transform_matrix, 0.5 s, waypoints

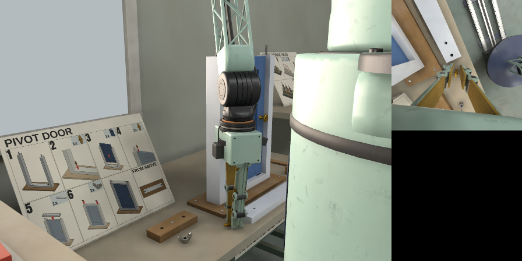R 443 -290 27, 1 1 -100, -84 54 0, 22. Base. Camera -28 397 455, 64 -73 -23, -75 -66 -1
matrix: -0.541 -0.841 0.007 0.443 -0.841 0.541 0.005 -0.290 -0.008 -0.003 -1.000 0.027; gripper: 0.022
base: 0.000 0.000 0.000

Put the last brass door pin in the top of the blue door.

matrix: -0.541 -0.841 0.002 0.441 -0.841 0.541 0.002 -0.291 -0.002 -0.001 -1.000 0.026; gripper: 0.016
base: 0.000 0.001 0.000
